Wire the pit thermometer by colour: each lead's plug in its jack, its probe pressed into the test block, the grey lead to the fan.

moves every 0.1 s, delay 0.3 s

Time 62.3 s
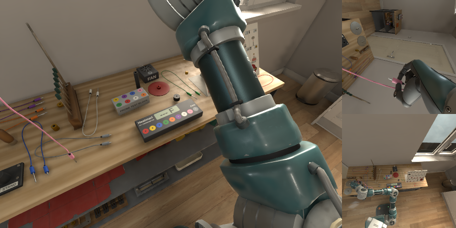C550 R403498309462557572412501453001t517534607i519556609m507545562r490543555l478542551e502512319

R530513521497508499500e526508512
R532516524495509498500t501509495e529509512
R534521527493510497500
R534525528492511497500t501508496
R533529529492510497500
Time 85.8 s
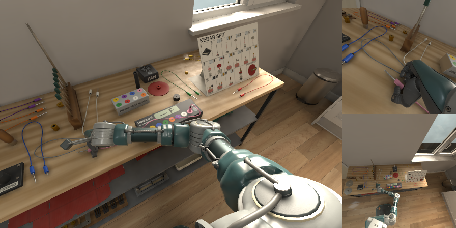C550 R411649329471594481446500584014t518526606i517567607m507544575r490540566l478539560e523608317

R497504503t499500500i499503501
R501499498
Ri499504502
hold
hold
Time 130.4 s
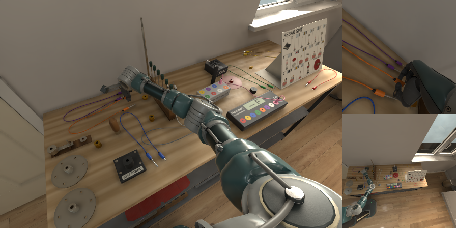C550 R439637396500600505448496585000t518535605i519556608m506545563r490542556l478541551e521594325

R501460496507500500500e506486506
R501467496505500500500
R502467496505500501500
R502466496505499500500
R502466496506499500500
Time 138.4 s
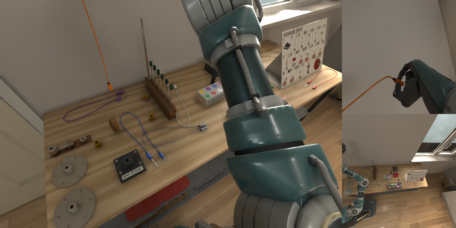C550 R453452383491543590468413539001t519534606i520555608m506545563r490543556l478541551e515518326

hold
hold
hold
hold
hold
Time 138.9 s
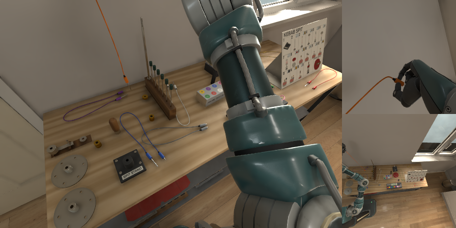C550 R453452383491543590468413539001t519534606i520555608m506545563r490543556l478541551e515518326

hold
hold
hold
hold
hold
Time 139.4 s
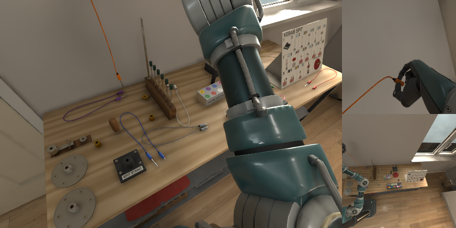C550 R453452383491543590468413539001t519534606i520555608m506545563r490543556l478541551e515518326

hold
hold
hold
hold
hold
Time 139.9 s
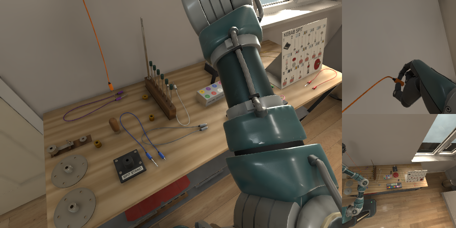C550 R453452383491543590468413539001t519534606i520555608m506545563r490543556l478541551e515518326

hold
hold
hold
hold
hold
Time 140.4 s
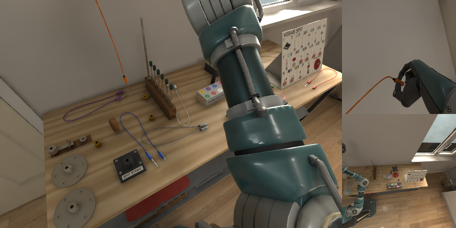C550 R453452383491543590468413539001t519534606i520555608m506545563r490543556l478541551e515518326

hold
hold
hold
hold
R502499496
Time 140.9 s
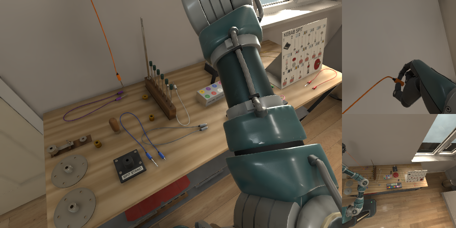C550 R453452383491543590468413539001t519534606i520555608m506545563r490543556l478541551e515518326

R504500494500499501500i503484488
R508501491499497501500
R511502489498496502500
R516502486498494502500e518506506
R519502483497493503500e521507506
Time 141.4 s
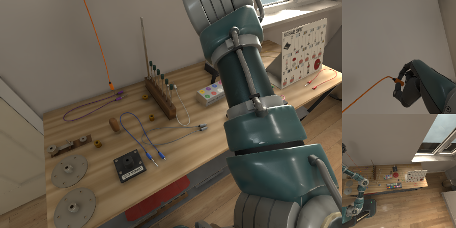C550 R454452382489543589468413538001t519534606i519555608m506545563r490543556l478541551e517519327

R523503480497492504500e523509507
R525504477496491504500
R529505474496489505500
R533505472495487505500
R536508470495487506500
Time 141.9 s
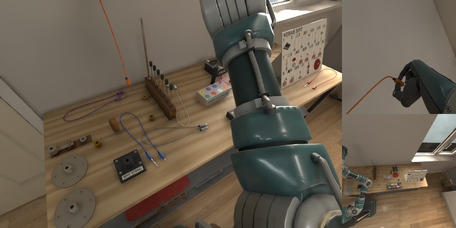C550 R461454376479546586468413539001t519534606i519555608m506545563r490543556l478541551e524522329

R537511469494487506500
R538516468494487506500
R539519467495486505500
R539523468495487505500
R538524469495488505500e536529498
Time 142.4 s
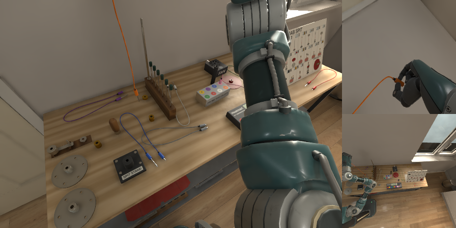C550 R477458362457549576469413539001t519534606i519555608m506545563r490543556l478541551e537530331

R535525472495489504500
R531524474496490504500
R526524478496491503500
R523523480497492503500t500513494
R520522483498494502500
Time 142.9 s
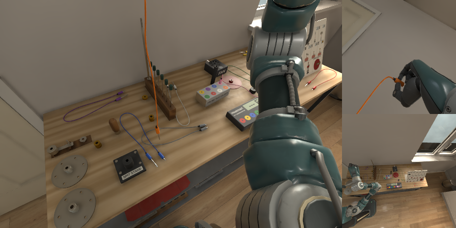C550 R496470346438549561469413539001t519534606i519555608m506545563r490543556l478541551e554543331

R517521486498496501500
R512521489499497501500
R509520492499498500500
R506518494
R504515495
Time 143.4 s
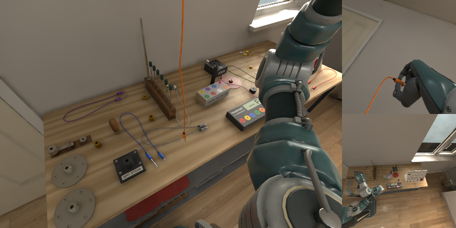C550 R508483337428548550469413539001t518534606i519555608m506545563r490543556l478541551e564559327

R503512496
R502508497
hold
hold
hold
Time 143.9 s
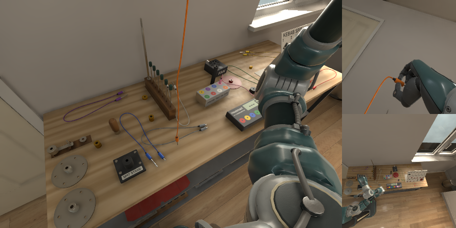C550 R510491335428548549469413539001t518534606i519555608m506545563r490543556l478541551e566566326

hold
hold
hold
hold
hold
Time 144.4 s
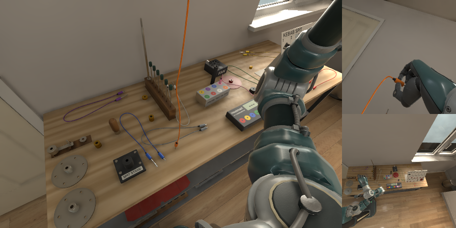C550 R511492335428549549468414539001t518534606i519555608m506545563r490543556l478541551e566567326

hold
R503500499
R508500500499501499500
R517501501497503498500
R525501502496506497500e513496494
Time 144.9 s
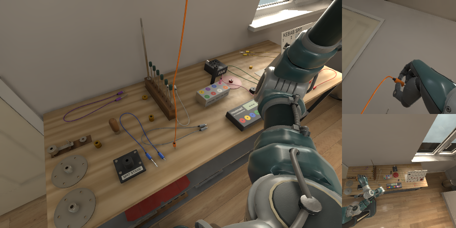C550 R511492335428549549468414539001t518534606i519555608m506545563r490543556l478541551e566567326

R533503505494507496500
R537506508493508495500
R540511514492509495500
R539516519491509494500e526506482
R534522524490508494500e522510483
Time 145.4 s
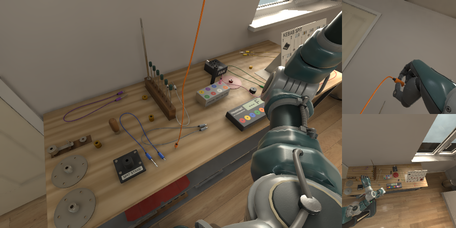C550 R521493337433554551468417546001t518534606i519555608m506545563r490543556l478541551e571565323

R528527528490508494500e518514484
R517533534490507495500e510519488
R507536537491507495500e502521493
R500533532492505496500e496519498
R496526524494504497500
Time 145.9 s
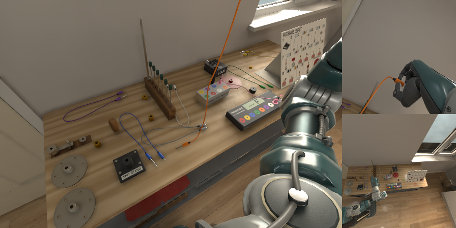C550 R539503347445568549469429563001t518534606i519555608m506545563r490543556l478541551e581568316

R495522519495503497500
R495521518496503497500
R494522519496503498500
R492522520496504498500
R491522519496504498500
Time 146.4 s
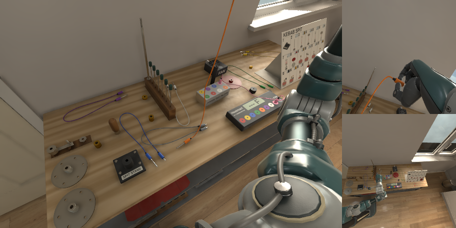C550 R541520363454577543470441575001t518534606i519555608m506545563r490543556l478541551e580577314

R491522518496504498500
R490522518496504498500
R490522518496504498500
R489522518496504498500
R489523518496504498500t500513494i504484487
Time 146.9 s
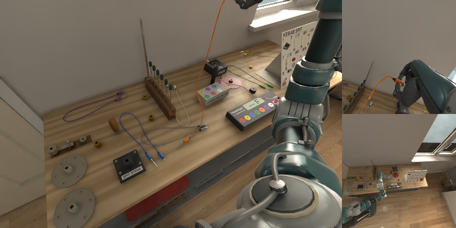C550 R538530373459582540473447580001t518534606i519555608m506545563r490543556l478541551e578582313

R489523518496505498500
R490523518496505498500
R490523517496505498500
R490523517496505498500
R490523516496505498500
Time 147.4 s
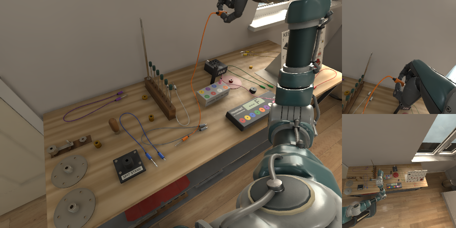C550 R533542383464586537477454586001t518534606i519555608m506545563r490543556l478541551e576585313

R491523516497506498500
R491523515497506498500
R491526514496506498500
R491533514495509498500
R493543512494512498500
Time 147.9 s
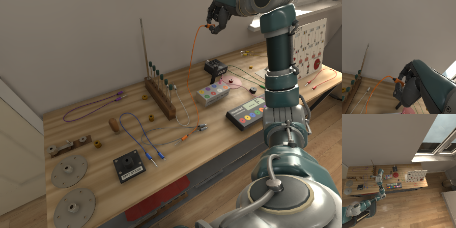C550 R529555392470589533484461591001t518534606i519555608m506545563r490543556l478541551e574588314

R497549506493514497500
R501550497493515497500
R507549487493516497500
R510548479493515498500
R512540478494513498500
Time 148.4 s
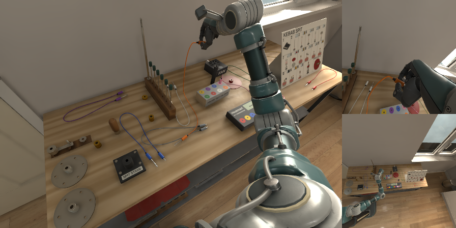C550 R526574399478593528499471596001t518534606i519555608m506545563r490543556l478541551e571594313

R511530480496511498500
R509525482496509498500
R509524482496509499500
R510523481496509499500
R510522480496509499500
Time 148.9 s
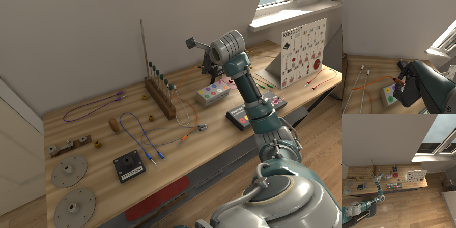C550 R531596390488597522521481596001t518534606i519555608m506545563r490543556l478541551e573604304

R510523480496509499500
R510523481497509499500
R510522481497509499500t499512495i504483487
R511521480496509499500
R511521480496509500500
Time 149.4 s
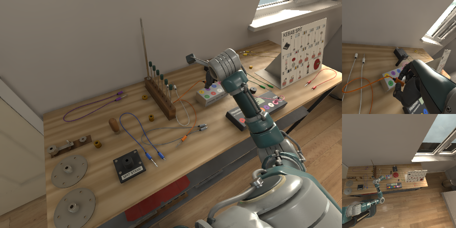C550 R536608381492598517536487592001t518534606i519555608m506545563r490543556l478541551e575609296

R512523478496510500500
R515529473495513500500
R519534467495515499500
R519536465495514500500
R518534467495512500500
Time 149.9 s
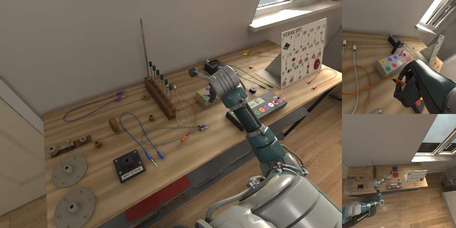C550 R543621370495599512552493585001t516534606i519555608m506545563r490543556l478541551e576616284

R516531472496510500500
R514527476497507500500
R510522481499504500500
R508518485499502500500t502513494
R505513489
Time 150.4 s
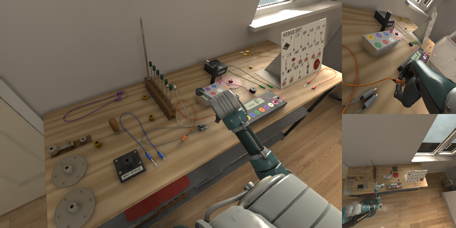C550 R552638355496600505570499572001t516534606i519555608m506545563r490543556l478541551e577623267

R504510491
R502507494
R501505496
R500502498
hold
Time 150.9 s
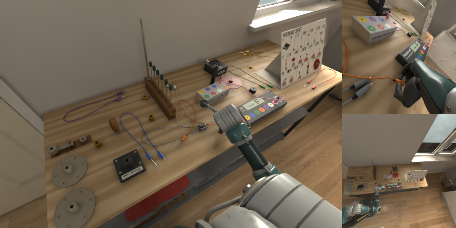C550 R555645349496600504571500570001t516534606i519555608m506545563r490543556l478541551e577624260

R500499499
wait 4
R499500500
R499500501
hold
hold
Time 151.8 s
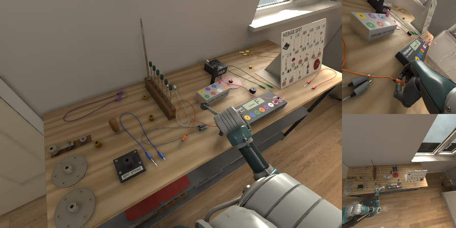C550 R556647348496600504571500570001t516534606i519555608m506545563r490543556l478541551e577624259

R500499499
hold
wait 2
Rt503513494i504484487
hold
hold
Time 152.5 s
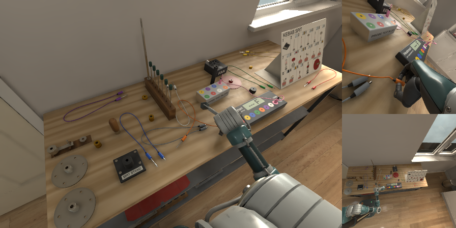C550 R556647348496600504571500570001t516534606i519555608m506545563r490543556l478541551e577624259

hold
hold
hold
hold
hold
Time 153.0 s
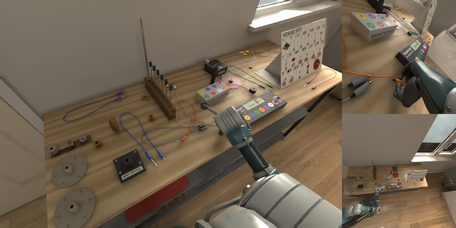C550 R556647348496600504571500570001t517534606i519555608m506545563r490543556l478541551e577624259

R499500499
R499502499
R500505499
R500506498e503499497
R500506498
R500505499
R500505499
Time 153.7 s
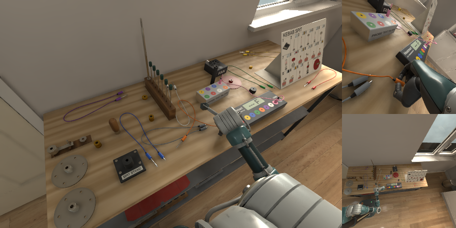C550 R556648348496600504571500570001t518534606i519555608m506545563r490543556l478541551e577624258

R500505499
R500506498
R499499499
hold
hold
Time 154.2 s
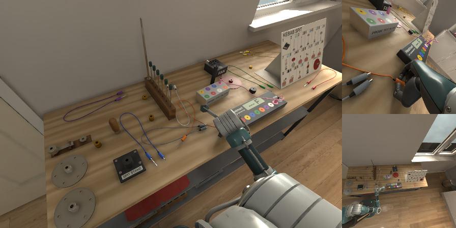C549 R556650348496600504571500570001t518534606i519555607m506545563r490543556l478541551e578624257

hold
hold
hold
Rt501507497i502491494
Rt500501500i500499500
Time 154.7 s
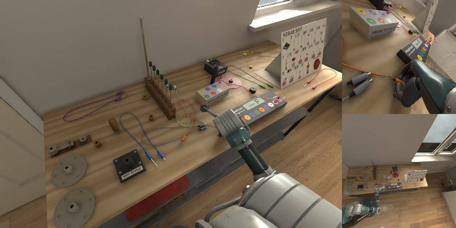C550 R556650348496600504571500570001t518534606i519555607m506545563r490543556l478541551e577624257

Rt500499500i500501500
Rt500498500i500501500
Rt500497500i500501499
Rt500497501i500502500
Rt499491500i498510499m500499504r500499502l500499502
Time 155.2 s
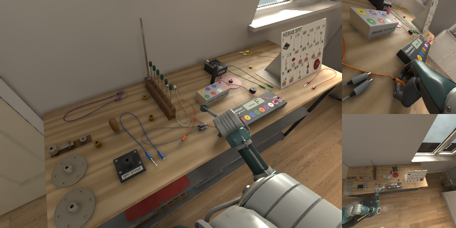C549 R556650348496600504571500570002t518533606i518557608m506545563r490543556l478541551e577624258

Rt499491501i499511500m500499506r500498506l500499503
Rt499494500i499508500r500499504l501497504
R500499499t499500500m500500506r501497504l501499505
Rt500503499m500500506r501498504
Rt500502500l500500503
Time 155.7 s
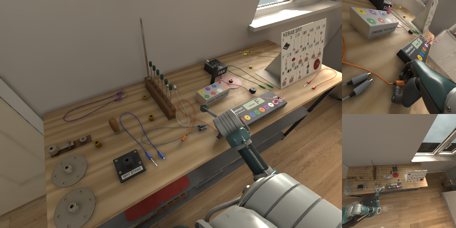C550 R556650348496600504571500570016t517524607i517567607m506544567r490541560l478540553e577624257

Rr500500502
Rr500500502l500500502
R499498499r499501501
R499496499r500501501
R499492500r500501501
R498488500501498500500
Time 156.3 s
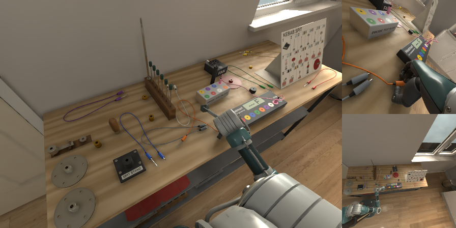C550 R556650348496600504571500570015t517525607i517568608m506544574r491539565l478539559e577624257

R495484499501494500500
R492482498501490501500
R489481498501485502500
R486481498501480503500
R483482498502476503500e517487496
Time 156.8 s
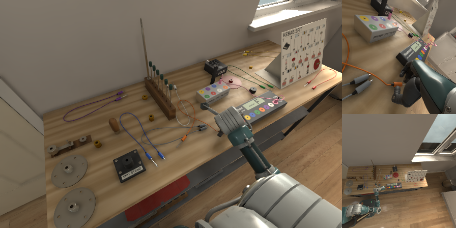C550 R555644348496600504568500574015t517525607i517568608m506544574r490540566l478539560e578623258

R479484498502472504500e518485495
R477486498501469505500
R476486498501467505500
R477486499501467505500
R477486499500468506500
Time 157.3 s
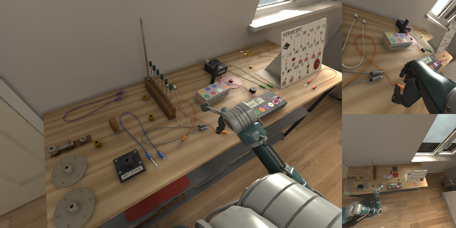C550 R546636348489599504534500594015t517525607i517568608m506544574r490540566l478539560e585618257

R476487499499468506500
R476487498498468506500
R476487498498467505500
R476486498498467505500
R475486498497468505500
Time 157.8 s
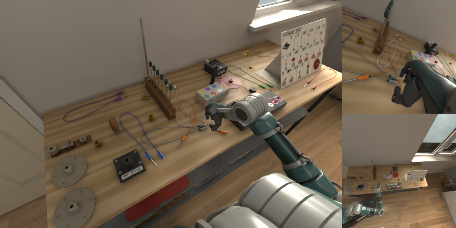C550 R533629347480598494472501596015t517525607i517568608m506544574r490540566l478539560e593608262

R475486498496468505500
R476487498496468504500
R476487497496467503500
R476487497495468503500
R476486497495468502500e481487544
